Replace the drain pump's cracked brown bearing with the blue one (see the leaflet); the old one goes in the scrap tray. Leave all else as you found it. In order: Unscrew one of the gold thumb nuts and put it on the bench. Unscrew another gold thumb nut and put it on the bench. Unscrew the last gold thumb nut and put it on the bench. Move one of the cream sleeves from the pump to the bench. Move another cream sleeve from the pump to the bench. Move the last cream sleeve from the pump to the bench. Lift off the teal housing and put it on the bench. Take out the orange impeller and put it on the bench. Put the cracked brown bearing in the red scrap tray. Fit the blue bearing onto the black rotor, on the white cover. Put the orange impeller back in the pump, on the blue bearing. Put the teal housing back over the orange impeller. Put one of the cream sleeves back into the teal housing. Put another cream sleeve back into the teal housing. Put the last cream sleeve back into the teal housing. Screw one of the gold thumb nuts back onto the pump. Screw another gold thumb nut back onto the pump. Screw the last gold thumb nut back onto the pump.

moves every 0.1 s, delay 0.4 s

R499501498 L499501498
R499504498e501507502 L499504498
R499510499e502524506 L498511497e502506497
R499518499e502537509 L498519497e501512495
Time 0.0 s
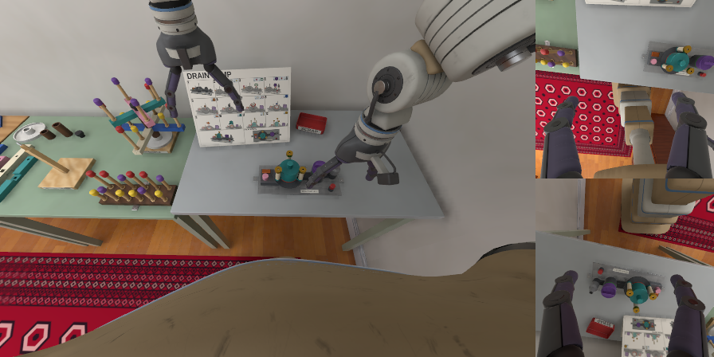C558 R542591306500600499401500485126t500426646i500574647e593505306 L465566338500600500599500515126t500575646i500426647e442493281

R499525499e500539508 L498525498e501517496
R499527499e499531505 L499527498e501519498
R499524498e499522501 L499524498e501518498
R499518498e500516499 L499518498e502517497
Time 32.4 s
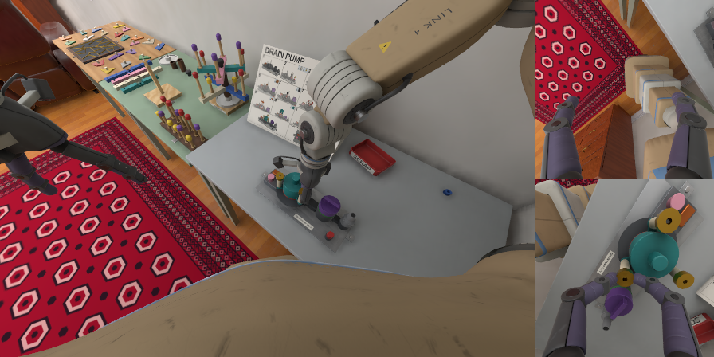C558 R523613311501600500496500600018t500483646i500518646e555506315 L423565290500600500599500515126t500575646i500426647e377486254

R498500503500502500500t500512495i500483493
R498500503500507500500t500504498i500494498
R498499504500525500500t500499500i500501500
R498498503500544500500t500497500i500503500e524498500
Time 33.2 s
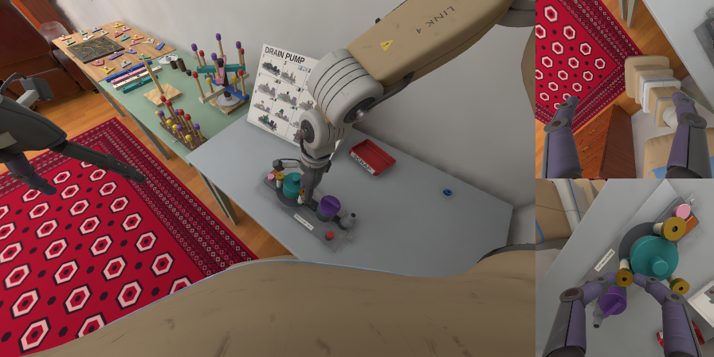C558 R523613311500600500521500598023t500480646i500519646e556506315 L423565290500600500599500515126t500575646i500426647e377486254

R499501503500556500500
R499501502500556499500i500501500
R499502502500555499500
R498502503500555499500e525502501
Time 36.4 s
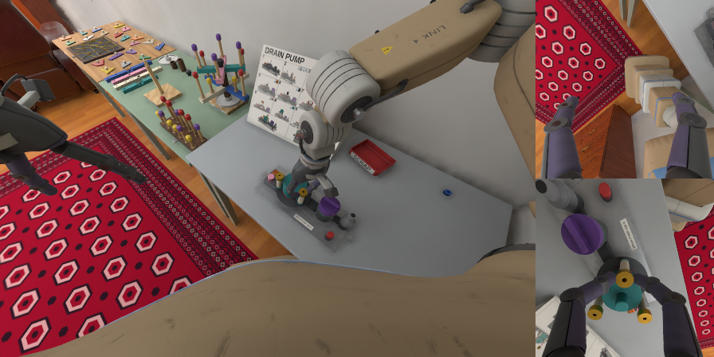C558 R523614311500600500413500450020t500481646i500518646e561516319 L423565290500600500599500515126t500575646i500426647e377487254

R498501503500445499500i500479491e520493497
R498501502500444499500
R498500502500445500500
R498501502500444500500
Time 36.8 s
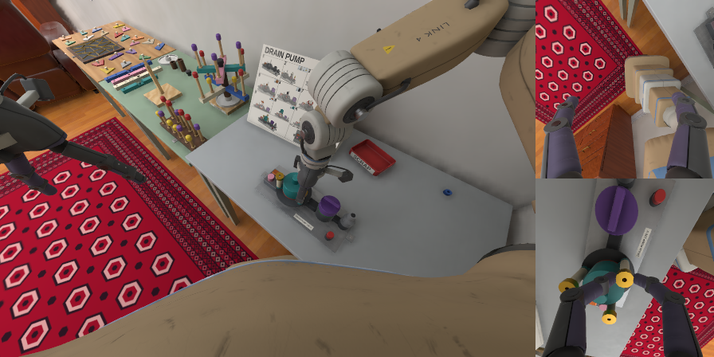C558 R523613311500600500476500403019t500482646i500518646e560514318 L423565290500600500599500515126t500575646i500426647e377486254

R498501502500445500500e521493497
R498500502500445499500
R498501502500444499500
R498501502500444500500
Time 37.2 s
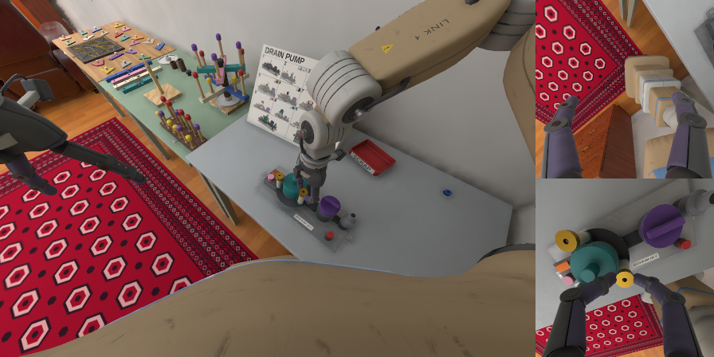C558 R523614311500600500556500417019t500482645i500518646e559512318 L423565290500600500599500515126t500575646i500426647e377487254

R498500502500444500500
R498501502500444500500e521493497
R498501502500444500500
R498501502500444500500
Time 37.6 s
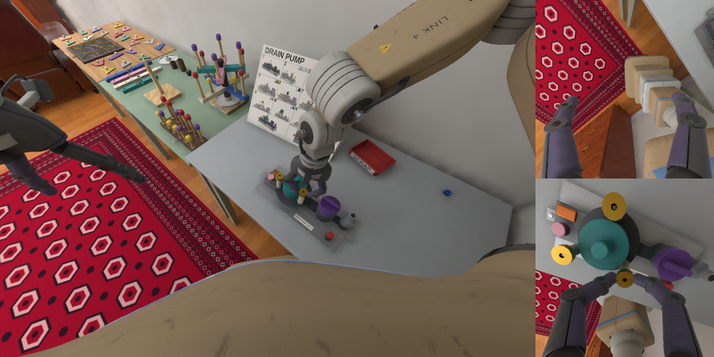C558 R523614311500600500599500483019t500482645i500518646e558510317 L423565290500600500599500515126t500575646i500426647e377487254

R499501502500445500500
R499501503500444499500e520492497
R499500503500448499500
R498498503500468500500
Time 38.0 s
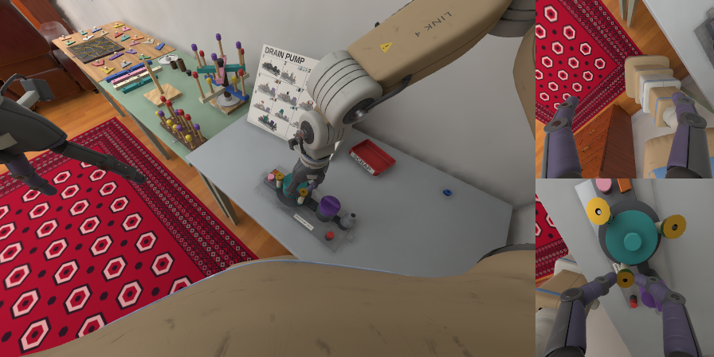C558 R522613311500600500579500561019t500483645i500518646e557508316 L423565290500600500599500515126t500575646i500426647e377486254

R499495503500488500500
R499494503t500513496i500481493
R499493503500502500500t500508498i500488496
R501488506500509500500t500506498i500491497
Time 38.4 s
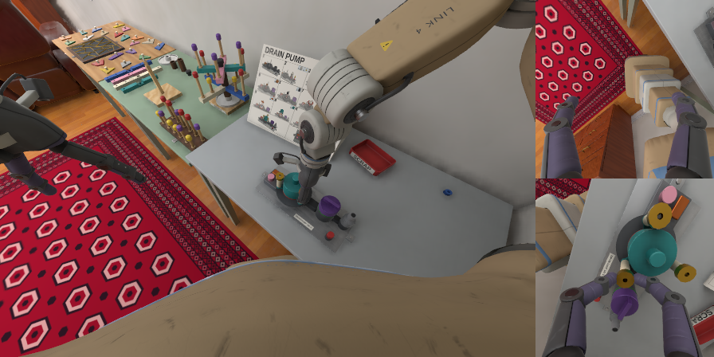C558 R523612311500600500521500598019t500483645i500518646e556506315 L423565290500600500599500515126t500575646i500426647e377486254

R506485509500518499500
R512488513500532499500
R517494516500544500500e545496495
R519501518500549500500t500508497i500489496e549506498
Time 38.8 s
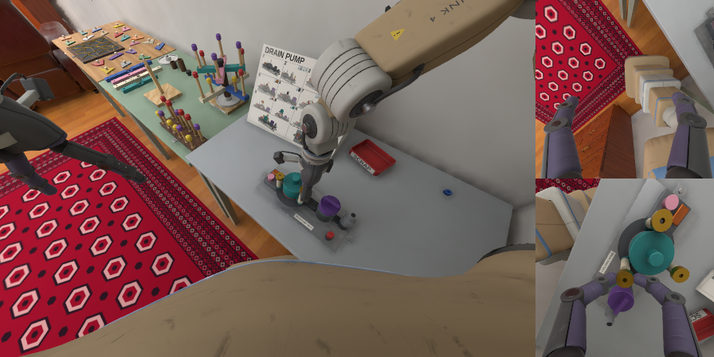C558 R523608311499600500525500597020t500482646i500518646e558503314 L423565290500600500599500515126t500575646i500426647e377486254

R520506519500551500500t500510496i500486495e550515500
R520511519500552499500t500511496i500484494e548518500
R520514518500551499500t500513495i500482493e544516498
R520518518500551499500t500514495i500479492e544521498
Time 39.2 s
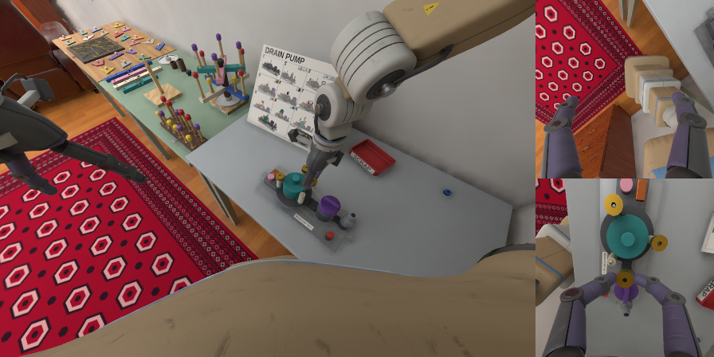C558 R530605317499600500574500567020t500482646i500518646e567503313 L423565290500600500599500515126t500575646i500426647e377487254

R520522518500550500500t500515494i500477490e545530498
R520530518500551500500t500515494
R519537517500548499500
R515541514500538499500
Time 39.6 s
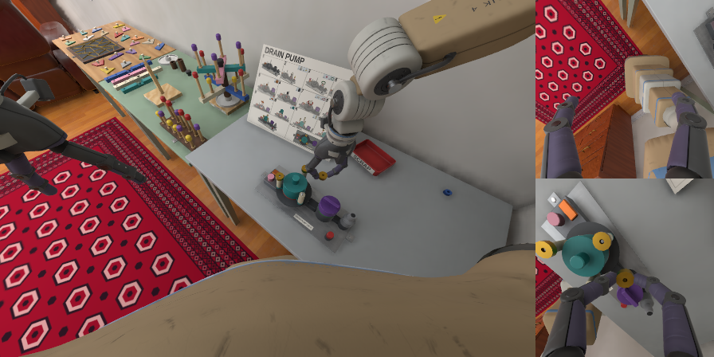C558 R539611324500600500600500497019t500482646i500518646e576510315 L423565290500600500599500515126t500575646i500426647e377487254

R510541511501526499500e532536495
R505534507501515500500
R502523504501506500500
R499512503
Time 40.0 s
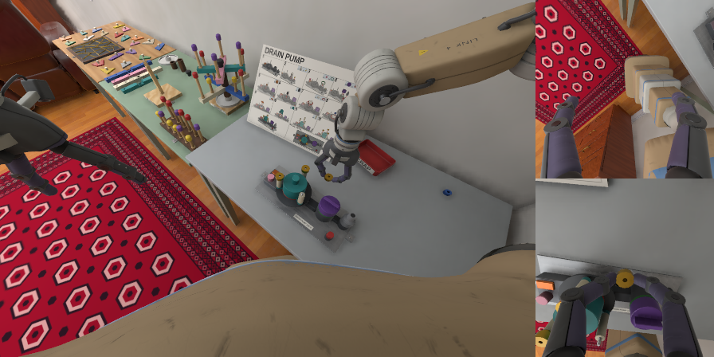C558 R547625330500600499576499434019t500482646i500518646e582524318 L423565290500600500599500515126t500575646i500426647e376487254

Rt500510496i500485494
Rt500506498i500491497
hold
R499502502i500490497
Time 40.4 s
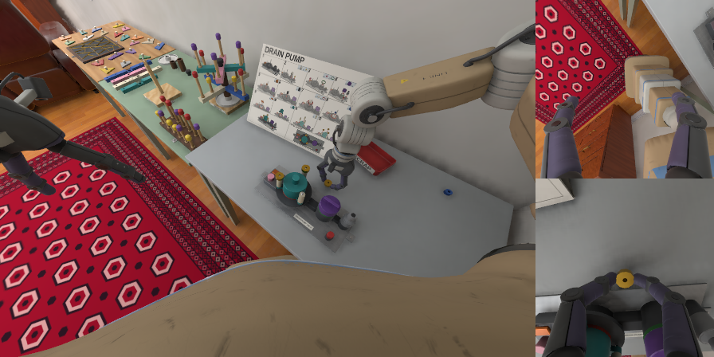C558 R549635331500600500565500424019t500482646i500518646e583533318 L423565290500600500599500515126t500575646i500426647e376486254

R499505502
R499507502
R498508502
R498508502
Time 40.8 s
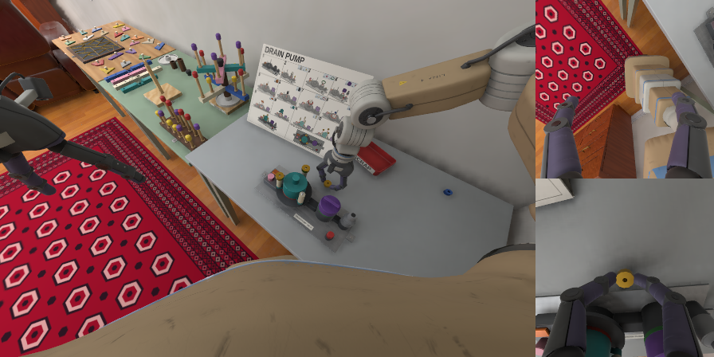C558 R549635331500600500565500424020t500482646i500518646e583533319 L423565290500600500599500515126t500575646i500426647e377486254

R499506502
hold
hold
hold
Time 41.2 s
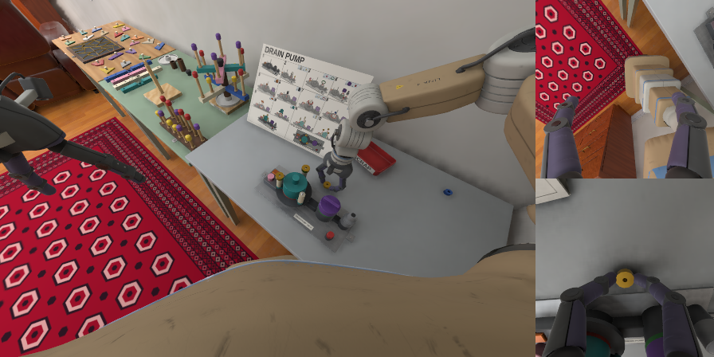C558 R549638331500600500565500424020t500482646i500519646e583535319 L423565290500600500599500515126t500575646i500426647e377486254

hold
hold
R499502501
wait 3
R499502502499501499500t500503499i500495498
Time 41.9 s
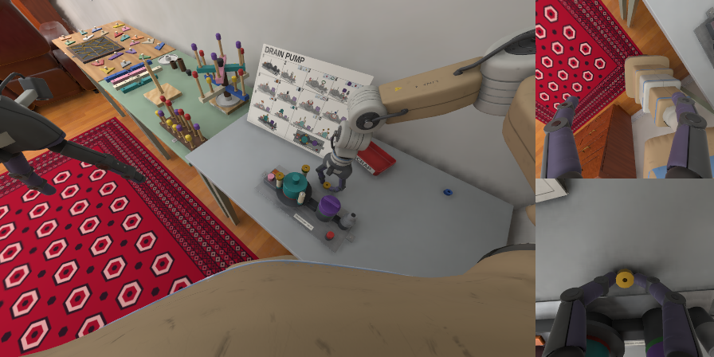C558 R549638331500600500566500424020t500482646i500519646e583535319 L423565290500600500599500515126t500575646i500426647e377486254

R498502502499502500500t500500499i500499500
R498501502500502500500t500498500i500502500
R499499502t500496500i500504500
R498490502t500493500i500507500
R497479502500503500500
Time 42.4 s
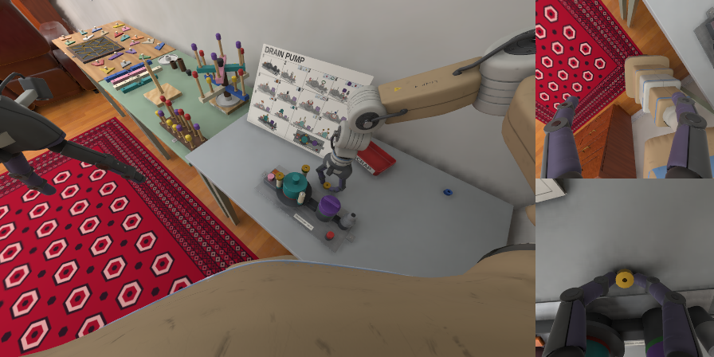C558 R549639331500600500564500423021t500481646i500519646e583535319 L423565290500600500599500515126t500575646i500426647e377486254

R495466502500515500500
R492459502499529500500i500501500
R489462503499541500500
R487469504499550499500e518485491
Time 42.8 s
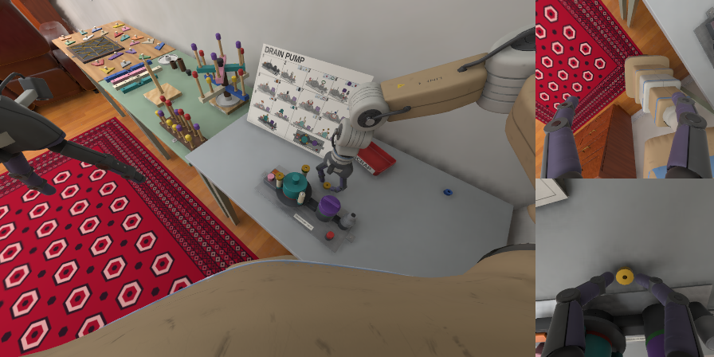C558 R549634331500600500562500422034t500474646i500525646e584532318 L423565290500600500599500515126t500575646i500426647e377486254

R486476503499553499500e517488492
R486481503500555500500e514486492
R487485503500554500500e515488492
R487487503499554500500e514488492
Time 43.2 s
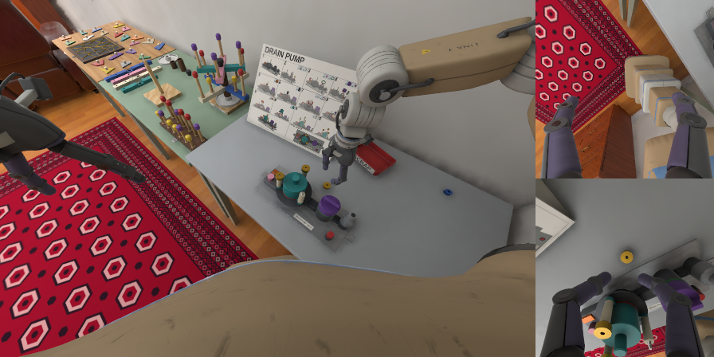C558 R545617331500600500511500401036t500473646i500526646e583524317 L423565290500600500599500515126t500575646i500426647e376486254

R487489504499554500500e514491493
R486490504500555500500e515495494
R486493504500555500500e514496495
R487494504499555500500e516493494
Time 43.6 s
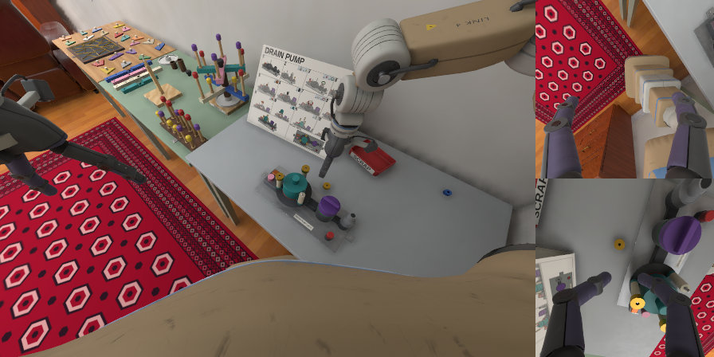C558 R540610331500600500436500423036t500473646i500526646e579518317 L423565290500600500599500515126t500575646i500426647e377487254

R487496503500554500500e516499496
R487498503500554500500e516498496
R487500504500555500500e515497496
R487502504500553500500e516501497
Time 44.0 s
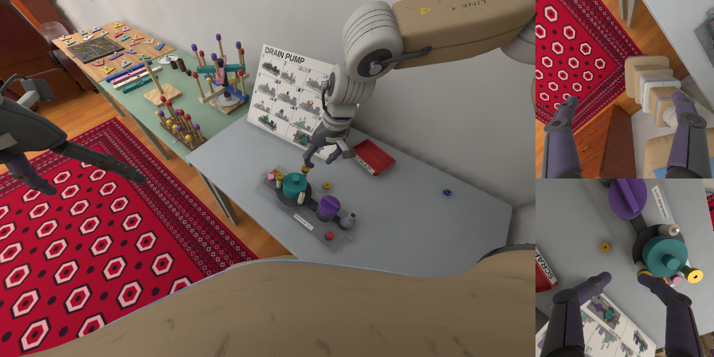C558 R535606332500600500400500494036t500473646i500526646e574515318 L423565290500600500599500515126t500575646i500426647e377487254

R487509504500551500500
R489515504500542500500
R494518504500526500500
R497517503
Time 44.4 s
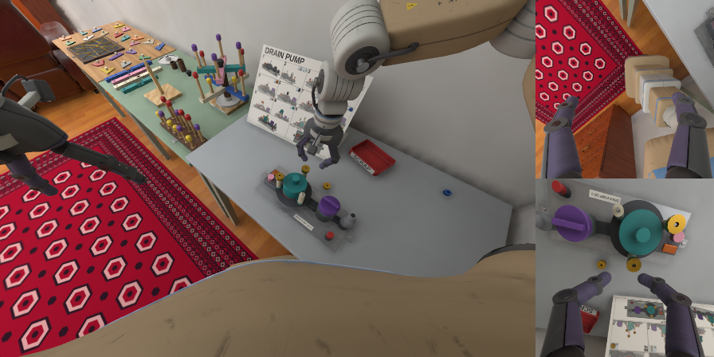C558 R530605332500600500427500568036t500473646i500526646e569515318 L423565290500600500599500515126t500575646i500426647e377486254

R499514502
R499511502
R498507503
hold
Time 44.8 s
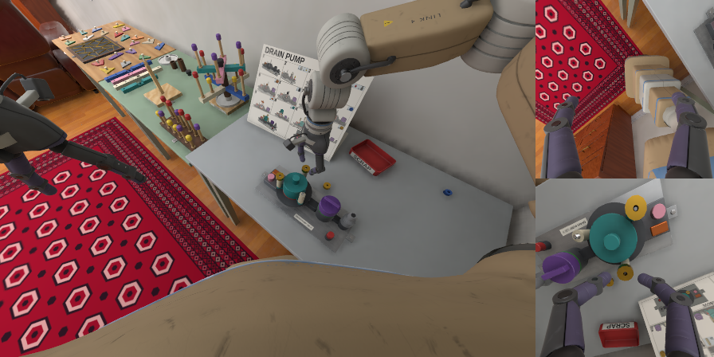C558 R527612332500600500460500592036t500473646i500526646e566521320 L423565290500600500599500515126t500575646i500426647e377486254

hold
hold
R499501503500499500500t500510500i500490500
R498500504500498500500t500504499i500494499
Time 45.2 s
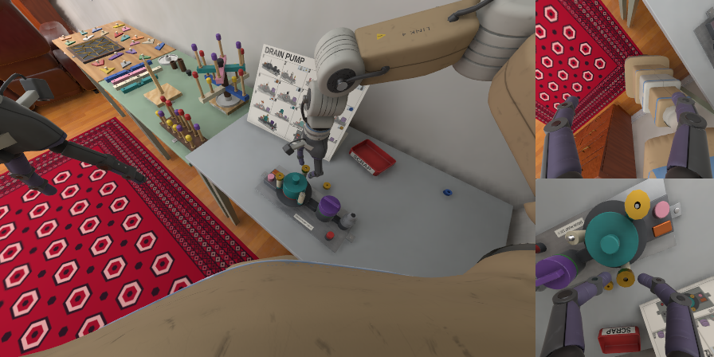C558 R527614332500600500459500591036t500473646i500526646e566523320 L423565290500600500599500515126t500575646i500426647e377486254

R498500504500497500500t500503500i500497500
R498501503500497500500t500504500i500496500
R499502503500498500500t500506499i500492498
R499502503499497500500t500503501i500497501
R499501503499495499500t500503499i500495498
